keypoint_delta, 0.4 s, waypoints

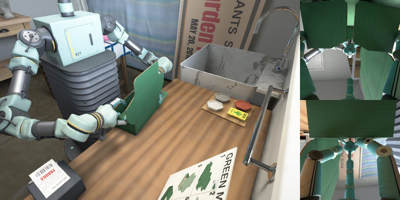R -119 478 567, 45 37 81, -67 -47 58, 44, tips 0 -28 148, 37 3 147, -21 12 147. L -29 498 733, -49 26 -83, 80 52 -30, 142, tips 0 96 138, 82 -48 139, -80 -46 141. Base. Camera 1362, 0 60 80, 100 0 0

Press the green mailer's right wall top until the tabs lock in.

R500498500492496507506506495t500503499i484508499m500500500 L500500500t500497501i497504502m500500500 B500500500
